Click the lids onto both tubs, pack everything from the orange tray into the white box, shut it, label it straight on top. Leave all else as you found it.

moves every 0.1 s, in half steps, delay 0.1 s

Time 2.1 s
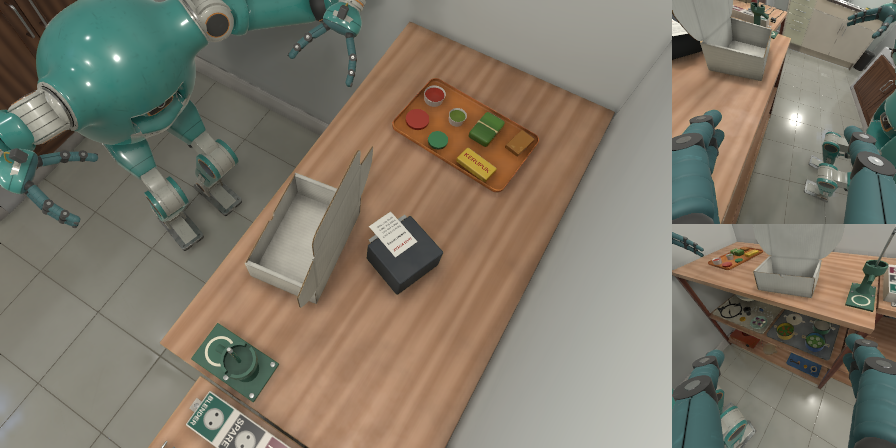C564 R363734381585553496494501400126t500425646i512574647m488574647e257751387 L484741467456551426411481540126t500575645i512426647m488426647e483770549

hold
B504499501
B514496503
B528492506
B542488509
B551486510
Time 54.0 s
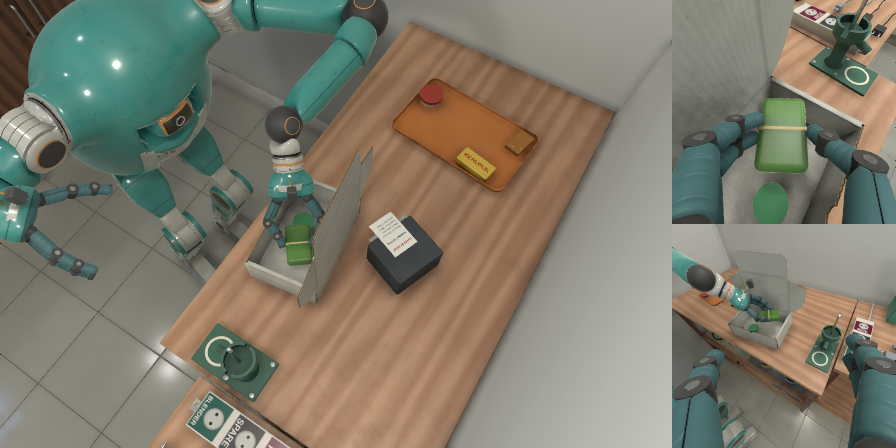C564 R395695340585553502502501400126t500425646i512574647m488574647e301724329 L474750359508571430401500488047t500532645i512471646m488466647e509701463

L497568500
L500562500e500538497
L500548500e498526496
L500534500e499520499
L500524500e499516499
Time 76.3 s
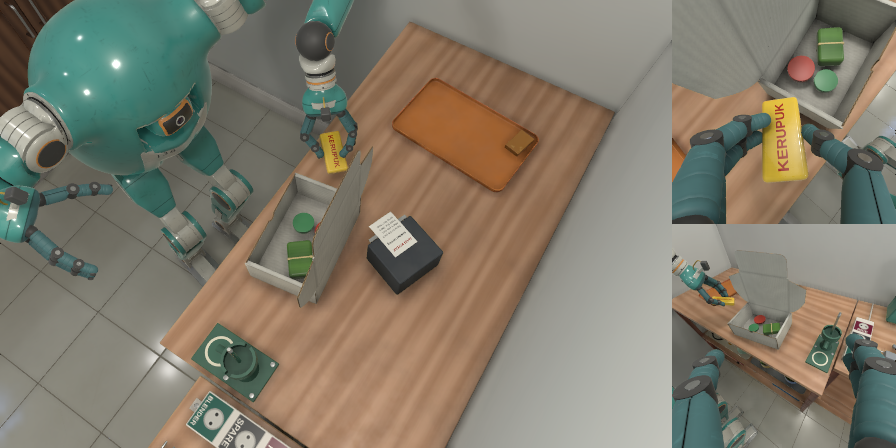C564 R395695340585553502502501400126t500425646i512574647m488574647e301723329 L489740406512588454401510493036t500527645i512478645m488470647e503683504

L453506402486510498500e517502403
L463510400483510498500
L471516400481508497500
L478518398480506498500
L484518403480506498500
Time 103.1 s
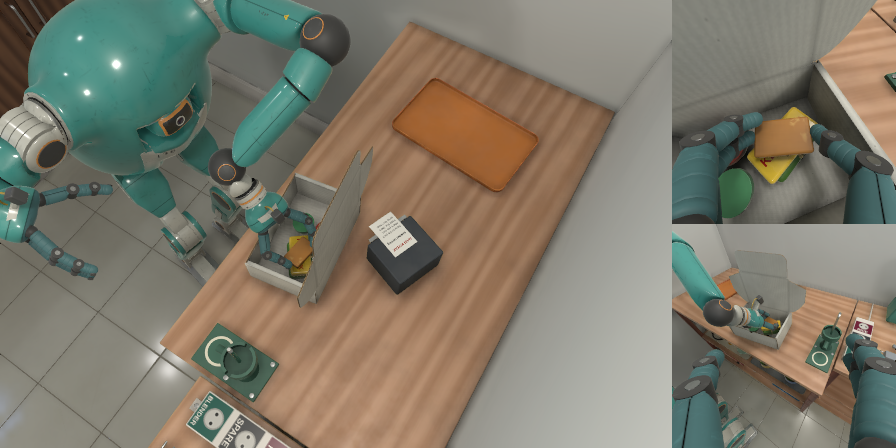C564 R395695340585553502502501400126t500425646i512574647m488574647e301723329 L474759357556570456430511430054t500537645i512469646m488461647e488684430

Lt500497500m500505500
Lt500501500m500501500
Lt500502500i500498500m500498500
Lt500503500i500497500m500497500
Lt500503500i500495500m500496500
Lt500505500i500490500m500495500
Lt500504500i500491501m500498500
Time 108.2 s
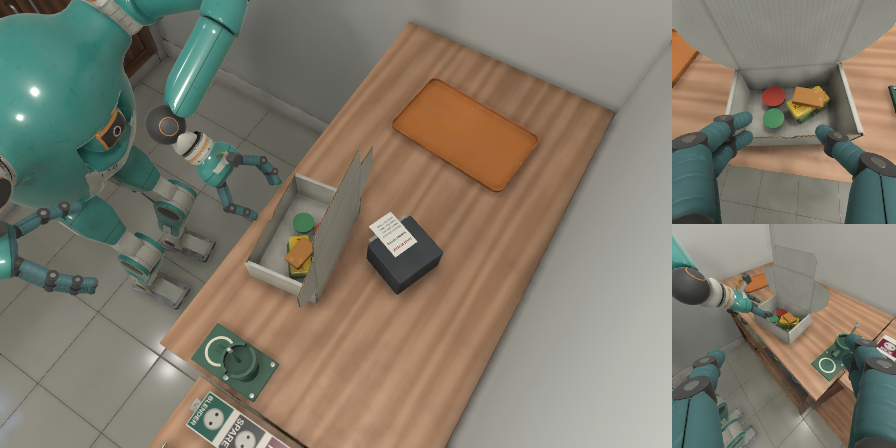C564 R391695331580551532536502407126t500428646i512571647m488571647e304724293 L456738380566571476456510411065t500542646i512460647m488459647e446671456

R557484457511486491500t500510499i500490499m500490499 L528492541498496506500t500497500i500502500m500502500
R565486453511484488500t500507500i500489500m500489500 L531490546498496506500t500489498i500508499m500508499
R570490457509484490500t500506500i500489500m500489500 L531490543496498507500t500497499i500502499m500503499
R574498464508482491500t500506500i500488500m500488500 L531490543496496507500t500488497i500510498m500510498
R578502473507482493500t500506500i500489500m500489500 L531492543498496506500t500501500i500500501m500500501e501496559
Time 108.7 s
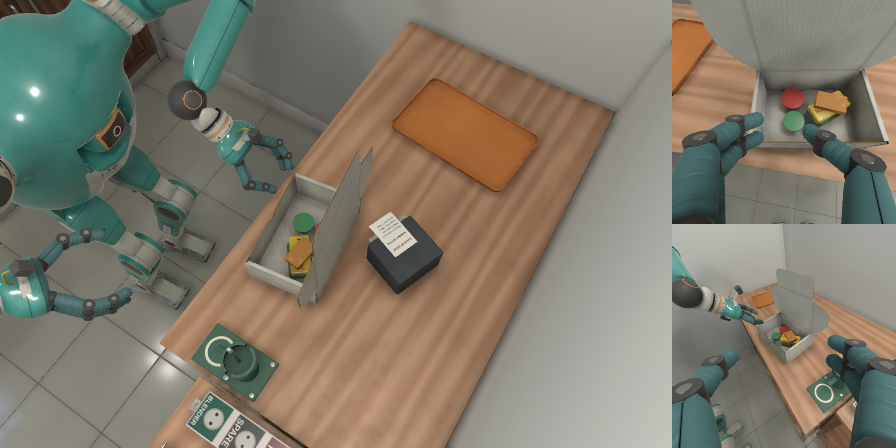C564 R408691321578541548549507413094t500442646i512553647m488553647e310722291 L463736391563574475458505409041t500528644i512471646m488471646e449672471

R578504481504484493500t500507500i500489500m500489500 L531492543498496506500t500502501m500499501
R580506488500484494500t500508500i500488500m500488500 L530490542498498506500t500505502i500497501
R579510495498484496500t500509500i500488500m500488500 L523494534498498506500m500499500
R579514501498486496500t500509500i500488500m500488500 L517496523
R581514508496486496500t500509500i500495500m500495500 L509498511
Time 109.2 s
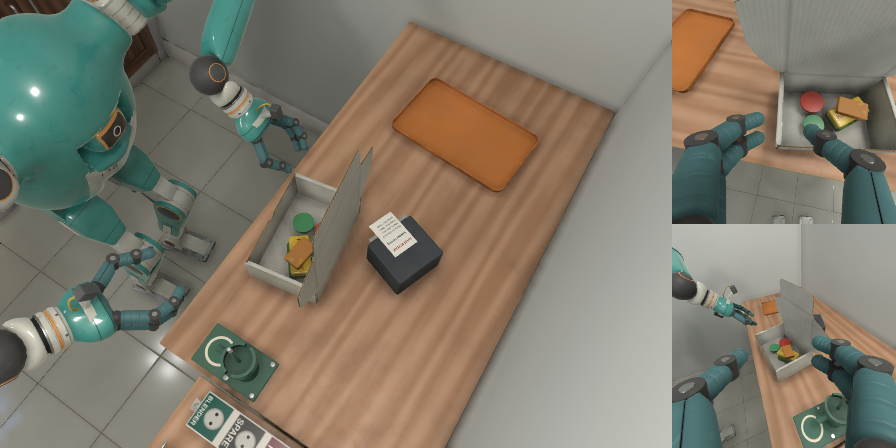C564 R431693318570536562564505424063t500454646i512534647m488534647e328713289 L471734402559576475461500408042t500530645i512471647m488471647e449672488

R582514513493484496500t500509500i500495500m500495500
R578512521491484498500t500511500i500497500m500497500
R577512525489486498500t500502499
R575510529486486498500t500509498i500490498m500490498
R574508531483486498500t500505500i500499500m500499500
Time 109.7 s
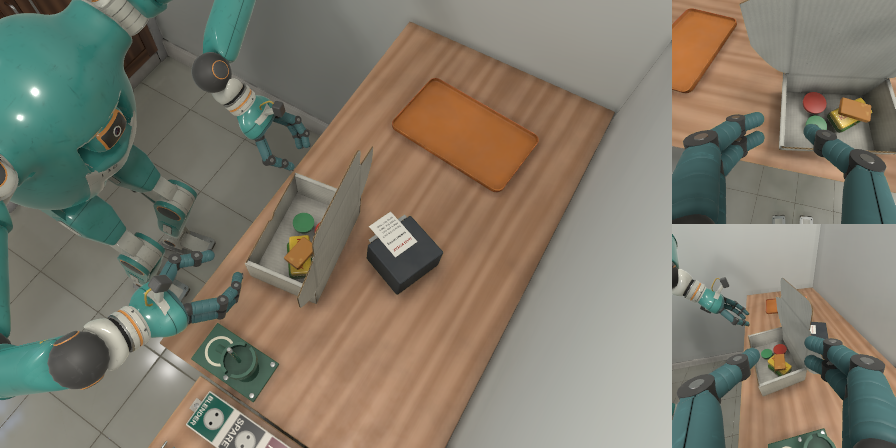C564 R451697323562540568574498433048t500464645i512530647m488530647e350715291 L471734402559576475461500408042t500530646i512471647m488471647e449672488

R573508532480486498500t500510499i500494499m500494499
R572508534477486499500t500502501i500504501m500504501
R570504535474486499500
R569498534471486496500
R561494527467488495500
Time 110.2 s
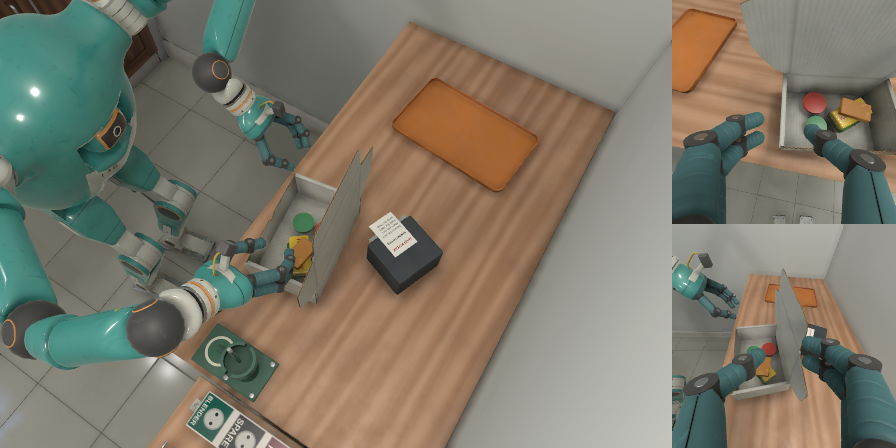C564 R470699332553553566583484447040t500471645i512528647m488528647e374708302 L471734402559576475461500408042t500530646i512471647m488471647e449672488

R551490521466490496500t500499500
R541486515469492496500
R535484509473494495500
R523488504480496496500
R514492502487498499500
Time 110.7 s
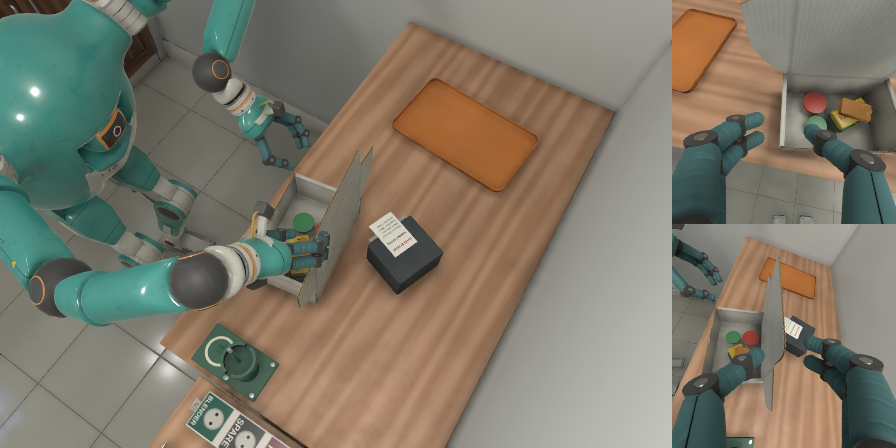C564 R482696337550568554586468461042t500470646i512529647m488529647e388695315 L471734402559576475461500408042t500530646i512471647m488471647e449672488

hold
R501498501499500499500
R500500500
hold
R500502500t500504500i500495500m500495500 L500502500t500496500i500504500m500504500
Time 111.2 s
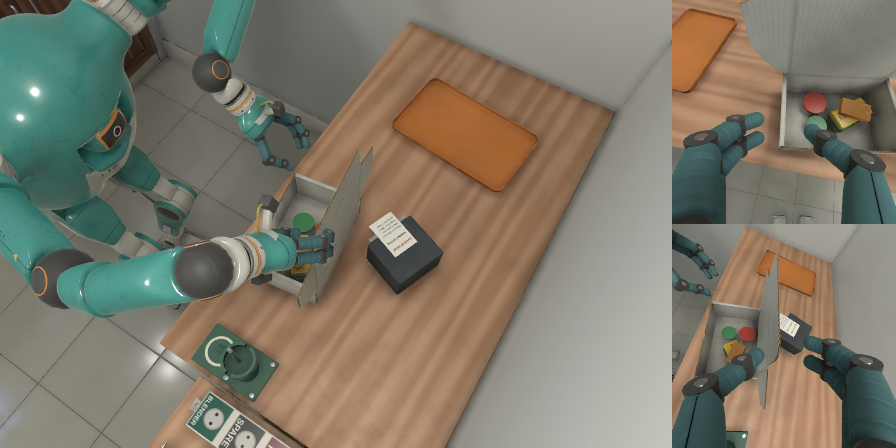C564 R483696337550570551586466463042t500470646i512529647m488529647e390692317 L471734402559576475461500408042t500530646i512471647m488471647e449672488

R503508508t500508500i500492500m500492500 L504516498t500495500i500505500m500505500
R505516518t500507499i500494499m500494499 L510534495t500495500i500505500m500505500
R508522521t500503500i500497500m500497500 L514552493t500495500i500505500m500505500
R507524519t500505500i500495500m500495500 L518564492t500497500i500502500m500502500e513526482
R507524519500498500500t500509497i500493498m500493498 L518562492t500490497i500508498m500508498
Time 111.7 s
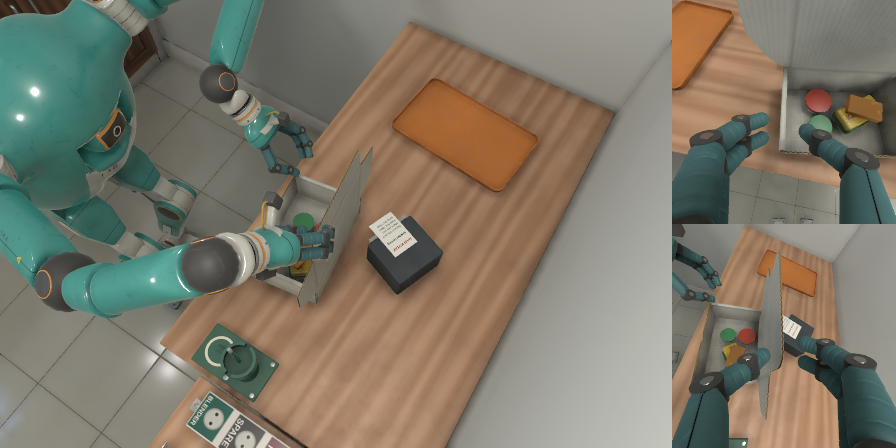C564 R484699340550570552586466463029t500477645i512523647m488523647e390695317 L473743401559577475461500408030t500524645i512477647m488477647e451676486

R508524518t500503500i500497500m500497500 L517556493499498501500t500497499i500502499m500502499
R508522518t500505499i500495499m500495499 L514550493t500491497i500507498m500507498
R507516514t500511496i500491497m500491497 L512542495500500500500t500504501i500498501m500498501
R502508507t500501500i500498500m500498500 L508534497i500498501
Rt500496502i500503501m500503501 L505526497
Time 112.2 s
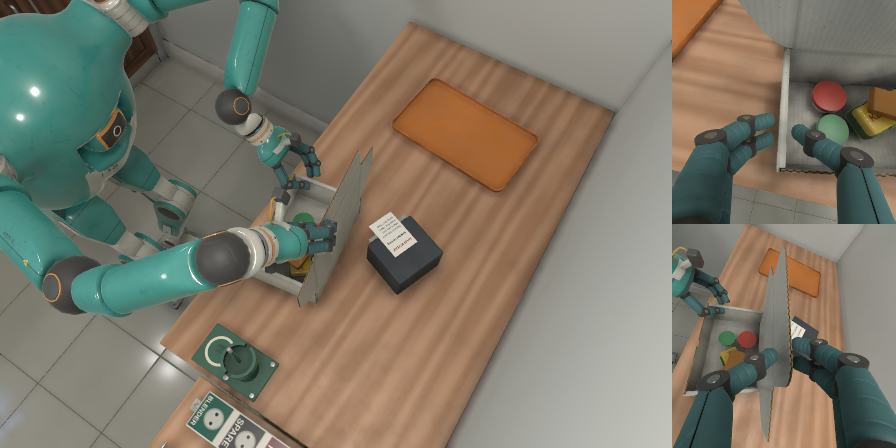C564 R486705345549570552587466464009t500488643i512513645m488513645e391699317 L478756399559577475461500408020t500518644i512481646m488481646e454683482

R500500500 L504512498t500502501
hold
L500500500
hold
Rt500504500i500496500m500496500 Lt500497500i500503500m500504500
Rt500505500 Lt500496500i500504500m500505500
Rt500505500i500496500m500496500 Lt500496500
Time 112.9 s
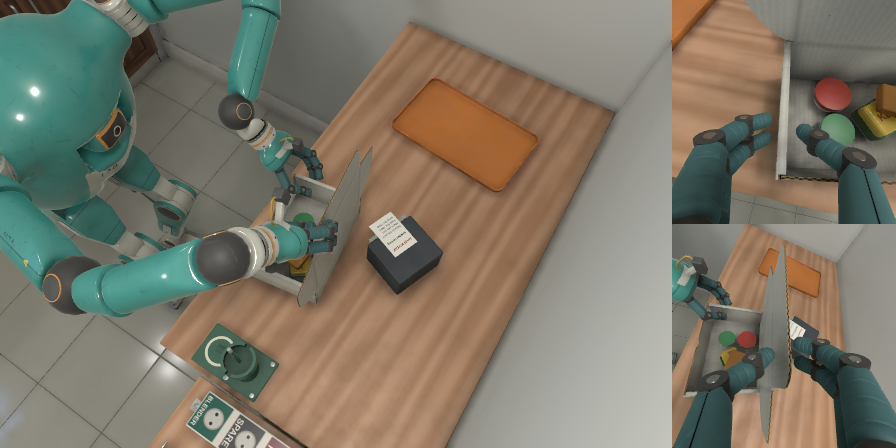C564 R486705345549570552587466464019t500482646i512518646m488518646e391699317 L478759399559577475461500408025t500521645i512479646m488479646e455686481

Rt500505500i500496500m500496500 Lt500496500i500504500m500505500
Rt500505500i500496500m500496500 Lt500496500i500504500m500505500
Rt500505500i500496500m500496500 Lt500496500i500504500m500505500
Rt500505500i500495500m500495500 Lt500496500i500504500m500505500
Rt500501500i500500501m500495500 Lt500496500i500504500m500501500
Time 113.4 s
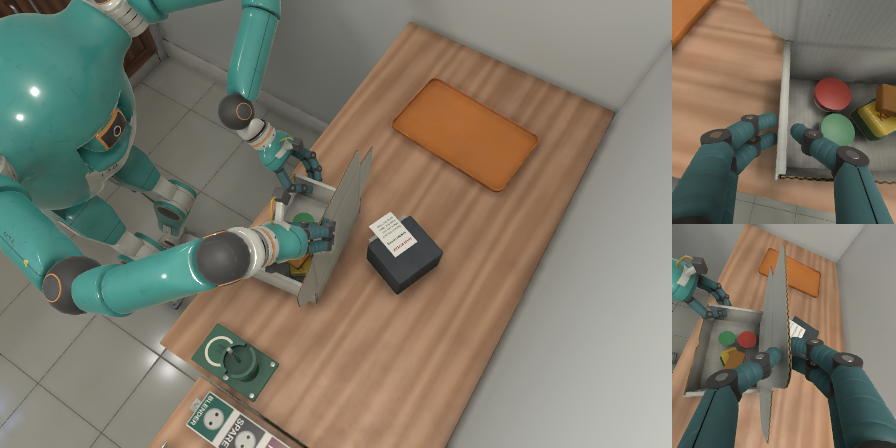C564 R486705345549570552587466464005t500489646i512512647m488511646e391699317 L478759399559577475461500408012t500515645i512485646m488487647e455686481

Ri500501500m500495500 Lt500496500i500504500
Ri500500499m500495500 Lt500496500i500501500
Rt500507498i500494498m500498499 Lt500497499i500503499m500505499
Rt500512495i500490497m500495497 Lt500493496i500507497m500509497
Rt500515493i500488496m500493496 Lt500489494i500510495m500512495
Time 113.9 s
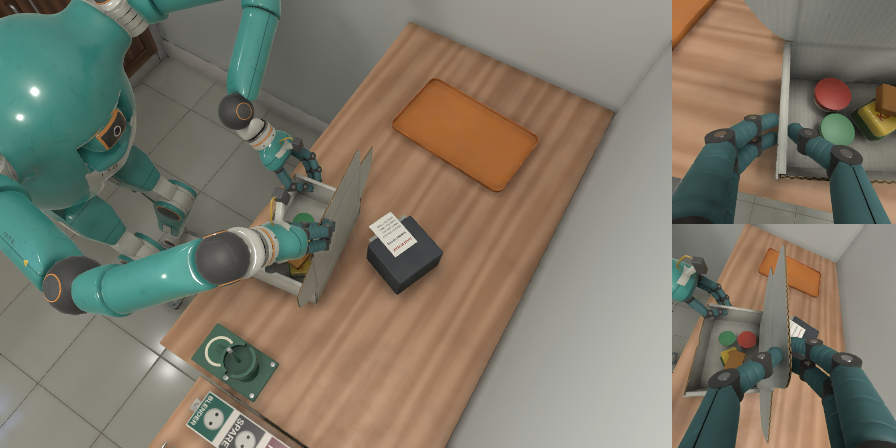C564 R486705345549570552587466464001t500491646i512511647m488506647e391699317 L478759399559577475461500408007t500511646i512487647m488487647e455686481

Rm500492496 Li500510496
Ri500488495 Lt500488495m500511496
Rm500492496
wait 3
R493500502497500492500
R488502505493500483500
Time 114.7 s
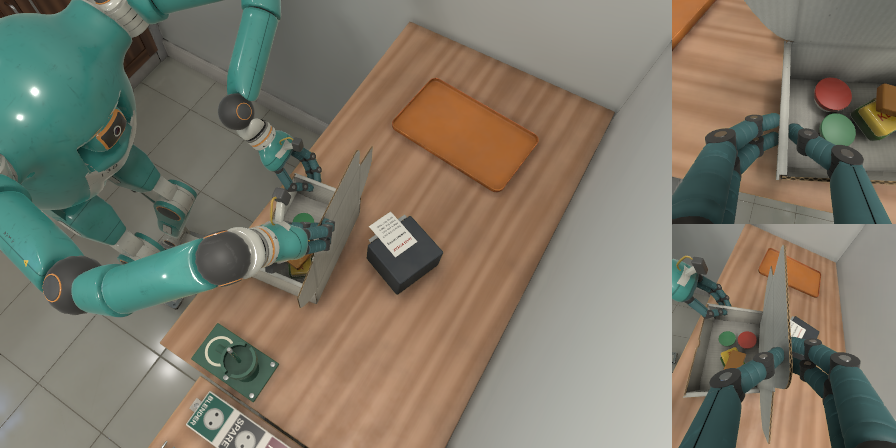C564 R486705345549570552587466464000t500493645i512511647m488506646e391699317 L478759399559577475461500408005t500511645i512489646m488489647e455686481

R478506507487500472500
R469508510484500464500
R468514512482500460500
R474518512483500459500
R479522508482498457500t500512495i500486495
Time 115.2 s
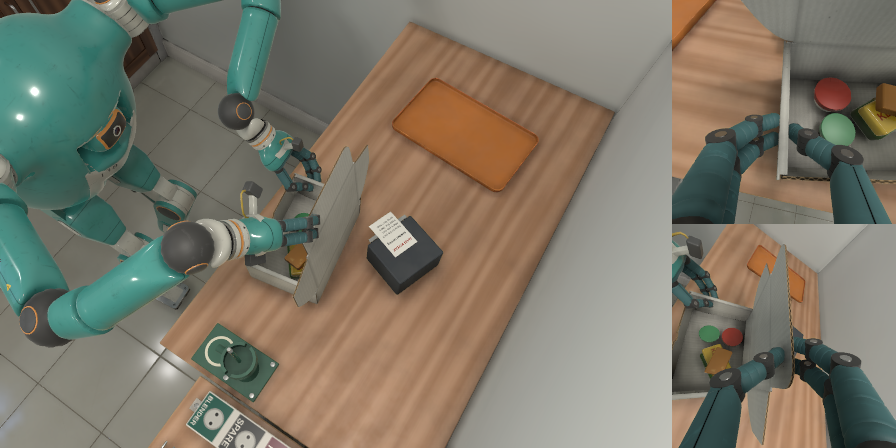C564 R481706347567560544574440469000t500493645i512512647m488506646e379709305 L478759399559577475461500408005t500511645i512489646m488489647e455686481

R483528507480498459500t500511495i500484494
R488534505482498460500
R492542503482500460500
R495548503481500462500t500508496
R496550502481500462500t500507497i500479491m500489495
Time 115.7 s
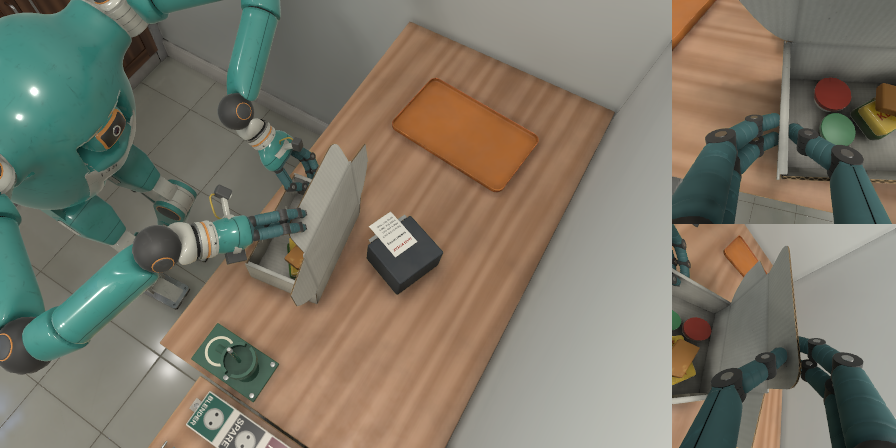C564 R476709349587534536543412481000t500496644i512515648m488508646e364720297 L478759399559577475461500408005t500511645i512489646m488489647e455686481

R499548501481500462500
R500544500482500460500i500484493
R503540500482500460500
R506538500482500463500
R506530500490500475500
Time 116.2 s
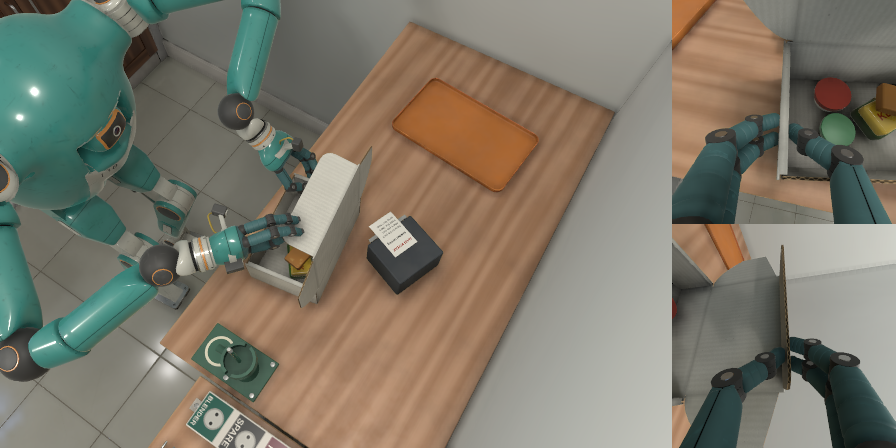C564 R474717350594505533506400497000t500495645i512510647m488508646e356738298 L478759399559577475461500408005t500511645i512489646m488489647e455686481

R506518500498500493500
R506502500505500515500i500488495m500487495e508480494
R506488500512500535500
R504482498518502543500
R504480498518502546500
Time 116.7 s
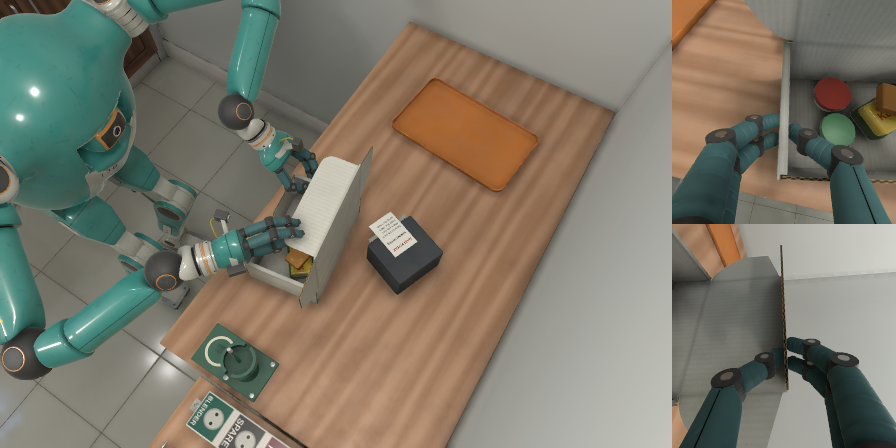C564 R474718349594505533506400498000t500494645i512509646m488509646e356738298 L478759399559577475461500408005t500511645i512489646m488489647e455686481

R505480497518500546500
R507478495518500543500
R508480497515500540500
R508480497514500536500
R505484497512500526500
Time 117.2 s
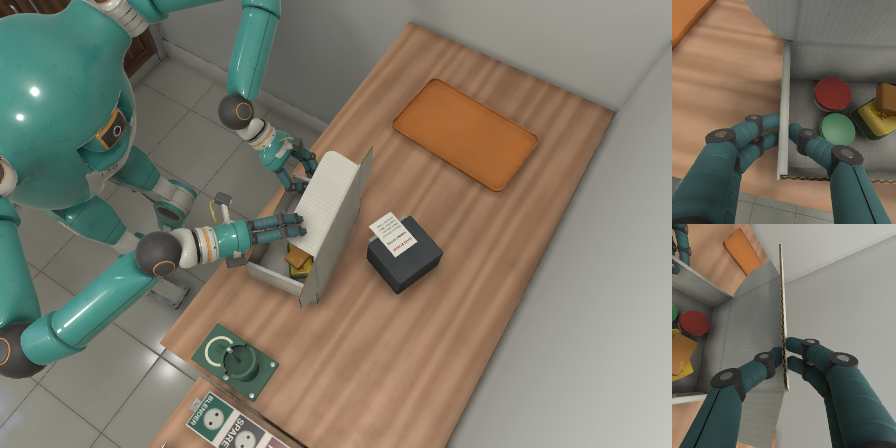C564 R476713349586535536544412482000t500493645i512508646m488509647e363720297 L478759399559577475461500408005t500511645i512489646m488489647e455686481

R503490497508500518500
R501496499
hold
hold
R497496497501500501500t500505498i500495498m500494497 L500496500t500494497i500504498m500505498
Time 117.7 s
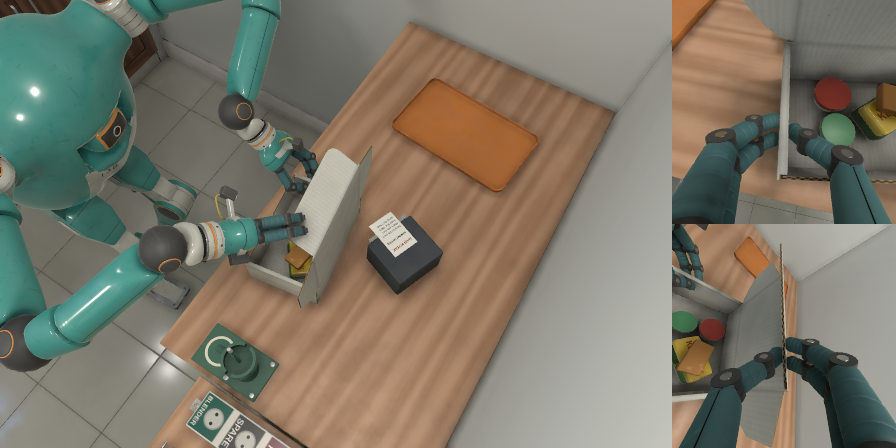C564 R476711349580545539556420477000t500493645i512508646m488508646e367716298 L478759399559577475461500408005t500511645i512489646m488489647e455686481

R493492493502500504500t500501500i500499500m500499500 L499490501t500501500i500501500m500501500
R488486489502500504500t500499500i500502500m500502500 L496482502t500501500i500498500m500498500
R482484490t500497500i500503500m500503500 L493476505t500502500i500497500m500497500
R471476485t500496499i500503499m500504499 L491462508t500503500i500495500m500496500e492476515
R463470478501502501500t500491500i500507500m500508500 L491450510500504500500t500508500i500492500m500492500e487466523
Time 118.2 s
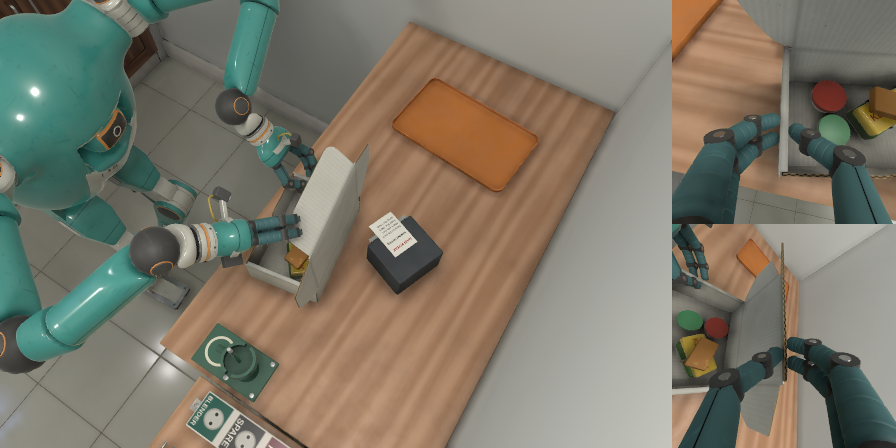C564 R473708347579547539558422476003t500490646i512511647m488510647e366714297 L477754400559577475461500408010t500513645i512487646m488487647e454684482

R470456471508506515500t500484500i500515500m500515500 L499442523500518500500t500516500i500484501m500484500e481464555
R482448463515510529500t500482500i500516500m500516500 L512440540501532501500i500487501m500486500e475474592
R497458449518512540500 L527436554501542501500i500491500
R507486437520514544500m500507500 L533440559501548501500
R516514437521514543500 L537440554503550500500
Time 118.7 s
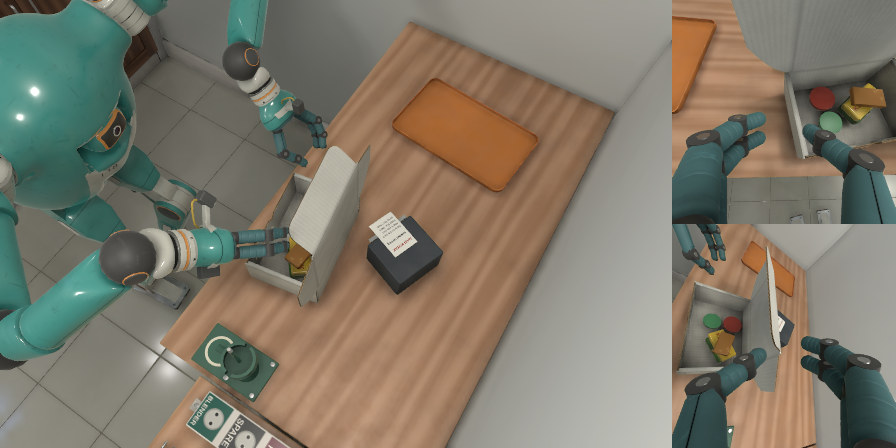C564 R468698336570560539571440464039t500471645i512527646m488527646e365705297 L480738409551577461439500421040t500529645i512472647m488472647e448677501

R518536444520514541500 L540440549503548500500i500499500
R520548451520514541500 L545442543503546500500
R521552455519514538500 L549444541503548500500
R520554459518512537500 L559446530504550501500
R519552463516512536500 L567448514503550503500
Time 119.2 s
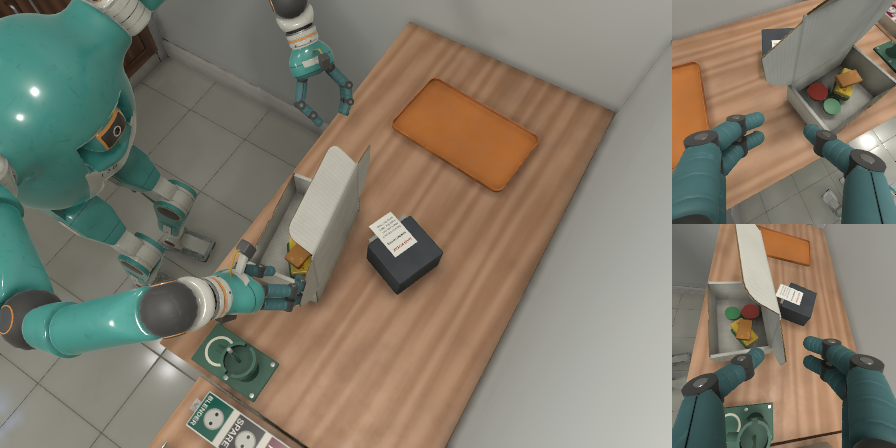C564 R472709322549574545582479446042t500470645i512529646m488529646e376701304 L491722421529578444411501454042t500530645i512471646m488471647e440678519

R515542471512510529500 L569462489501550501500
R509528481507508519500 L566482468501548501500
R505516488505504510500 L559496454503544500500
R502506494502502504500 L551506449501540499500
R501502499 L542512449501534499500
